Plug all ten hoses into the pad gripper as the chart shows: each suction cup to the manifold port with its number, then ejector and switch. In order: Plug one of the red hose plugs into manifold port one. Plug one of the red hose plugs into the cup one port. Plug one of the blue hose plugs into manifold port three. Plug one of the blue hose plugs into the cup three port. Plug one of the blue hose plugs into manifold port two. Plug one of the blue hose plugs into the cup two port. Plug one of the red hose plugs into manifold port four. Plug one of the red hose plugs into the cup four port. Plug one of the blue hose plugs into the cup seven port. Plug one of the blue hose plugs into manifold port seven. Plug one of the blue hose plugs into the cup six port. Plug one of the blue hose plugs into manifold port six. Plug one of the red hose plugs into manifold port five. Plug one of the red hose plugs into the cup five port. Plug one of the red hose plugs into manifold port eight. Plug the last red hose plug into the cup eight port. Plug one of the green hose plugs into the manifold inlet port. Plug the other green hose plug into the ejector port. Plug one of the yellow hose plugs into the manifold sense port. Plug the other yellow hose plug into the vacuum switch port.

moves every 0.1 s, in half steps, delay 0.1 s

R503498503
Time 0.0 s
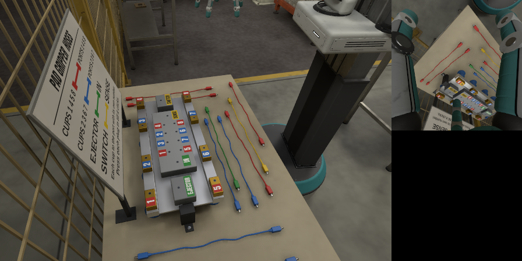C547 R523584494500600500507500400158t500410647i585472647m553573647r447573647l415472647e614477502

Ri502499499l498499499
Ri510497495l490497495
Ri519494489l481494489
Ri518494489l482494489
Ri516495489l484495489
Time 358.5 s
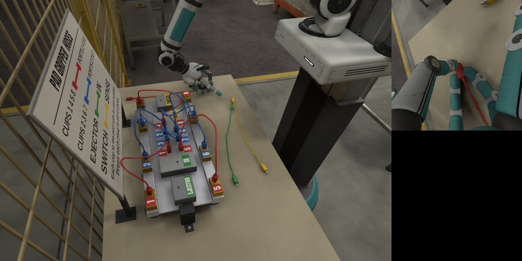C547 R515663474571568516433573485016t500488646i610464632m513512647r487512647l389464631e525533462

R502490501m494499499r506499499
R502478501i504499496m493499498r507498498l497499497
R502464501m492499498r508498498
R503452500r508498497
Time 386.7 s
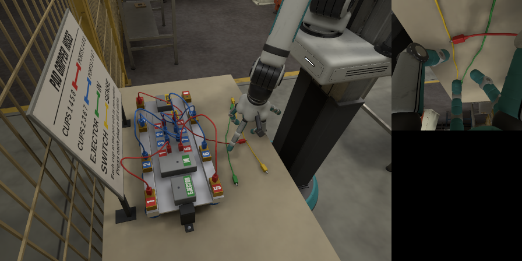C547 R544644394501597526435481574047t500469646i613464629m519526647r482525647l387464629e574493415

R502474501502468481500
R500476503501470480500
R500476503501470480500
R499476502498470480500
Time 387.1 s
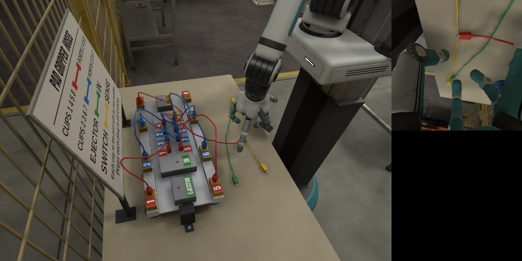C547 R544639394508596528418490557047t500469646i613464629m519526647r482525647l387464629e574492417

R500476500496470479500
R502480501498470477500
R500488503498472477500
R500496503496474476500
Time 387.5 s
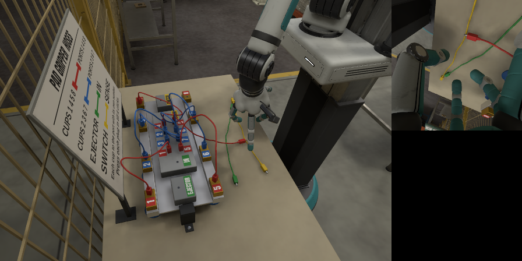C547 R544634394516594529407505537047t500469646i613464629m519526647r482525647l387464629e573491419

R500504503495474475500
R500512503496474473500
R500518503494476472500
R502520501493476474500
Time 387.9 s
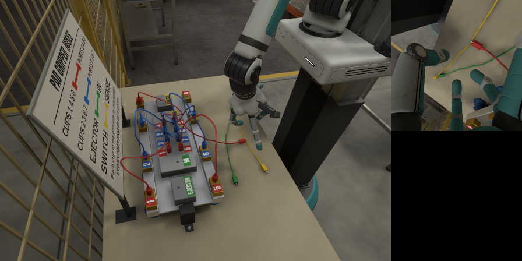C547 R544636394529591530405524518047t500469646i613464629m519526647r482525647l387464629e568494417

R502520501491478472500
R500518503490478471500
R500518503489478473500
R500518503486480473500
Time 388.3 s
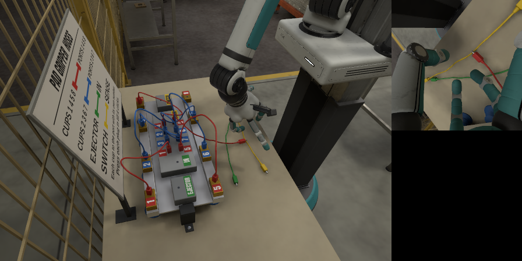C547 R545640393542586529410544499047t500469646i613464629m519526647r482525647l387464629e561501414

R500520503485482475500
R500522503485482475500
R500524503485482475500
R500528503485486477500
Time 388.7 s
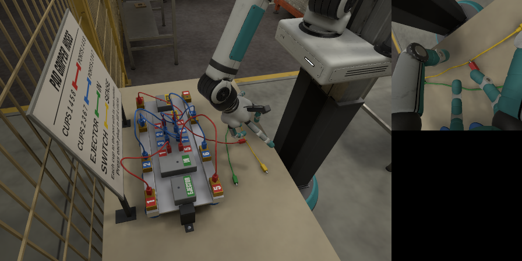C547 R545645394554580527422559482047t500469646i613464629m519526647r482525647l387464629e555508413

R500536503488490483500
R500536503492494488500
R503530503
R503520503498498499500
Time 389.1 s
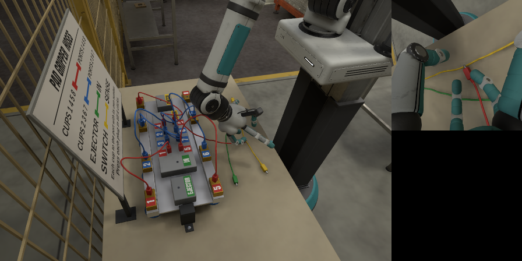C547 R545652393562575525431566472047t500469646i613464629m519526647r482525647l387464629e548517411

hold
hold
hold
R499510504493498502500t500501500m499499500r501499500
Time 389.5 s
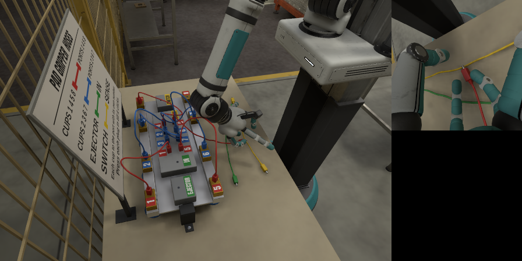C547 R545654393562575525431567471047t500469646i613464629m519526647r482525647l387464629e547519410

R496520505490494502500
R497524503493496502500t500505498i498500502m497496498r503496498l502501502
R499524502t500502500i500499500m499498500r501498500l500499500
R500518500t500504499i499500501m498497499r502497499l501500501
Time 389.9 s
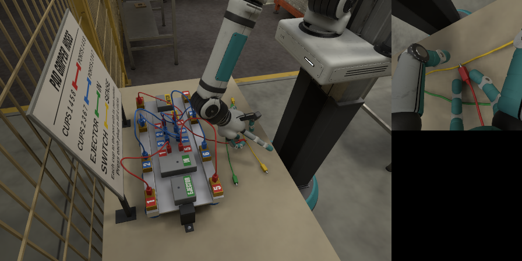C547 R544659394560577523431564466041t500471646i612464629m517523646r483523646l388464630e546521410

R502510501t500498501i500500499m500500501r499501501l499500499
R500504503t500502501m498498501r501498501
R499502502t500503501i501500499m498497501r502497501
R497502500m497496500
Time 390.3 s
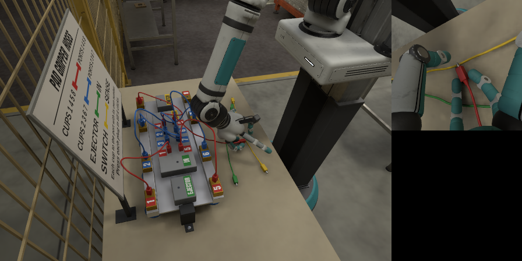C547 R544661394560577523431564466039t500472646i612463629m516522647r484522647l387464629e545523409

R497502500t500505500m496495500r503495500
R497502500t500505500m496495500r504495500
Rt500505500m497495500
Rt500505500m500500499r501500499
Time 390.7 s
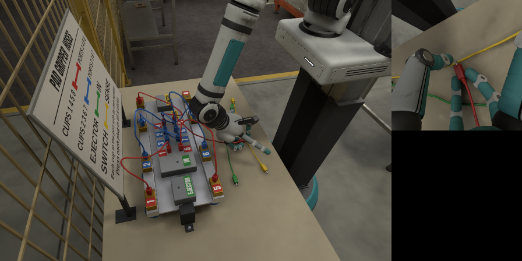C547 R543662393560577523431564466027t500479647i613463629m513517648r486517647l387464629e545524409

R503498503t500505500
Rt500505500
Rt500505500
Rt500505500m499500500
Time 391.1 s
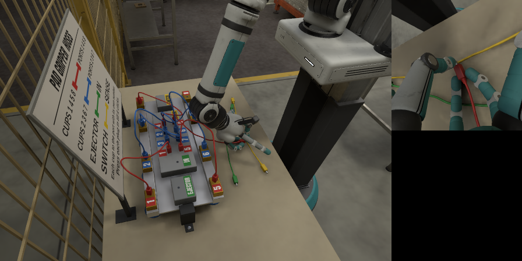C547 R543662393560577523431564466024t500485647i613463629m514518647r486518646l387464629e545524409

Rt500505500m499500500
Rt500505500
Rt500505500
Rt500505500
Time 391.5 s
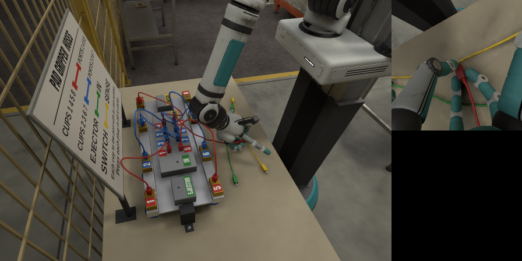C547 R543662393560577523431564466020t500491647i613463629m514518647r486518646l387464629e545524409

Rt500497500m494493500r506493500
Rt500492500m493492500r507492500
Rm493492499r507492499
R500496503m492494497r508494498
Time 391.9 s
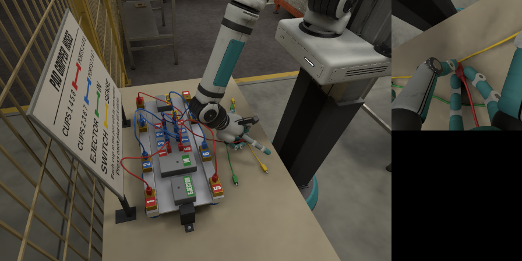C547 R543662393560577523431564466016t500488647i613463629m513513649r487513648l387464629e545524409

Rt500499500m492495497
R502492501m491496496r509497497
R502488501
R502476501m490497496
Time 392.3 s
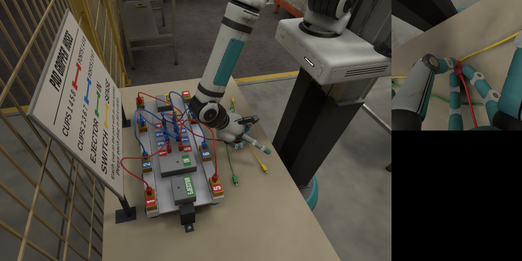C547 R543661393560577523431564466015t500485647i613463629m512510648r488510648l387464629e545524409

R502464504m490498495r510498496
R502452504m489498495
R502452501r511499496
R502468501m488499496r511500496
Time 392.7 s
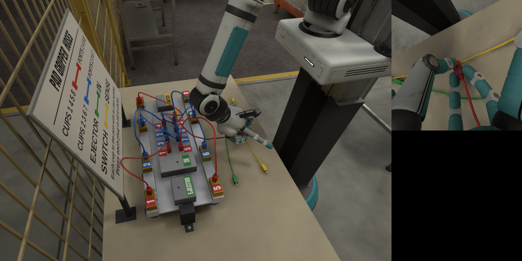C547 R543653393560577523431564466014t500485647i613463629m512510647r488509648l387464629e547518411

Rm487499495r512500495
R500496503r512500495
Rm486499495r513501496
Rm486500495r514501496
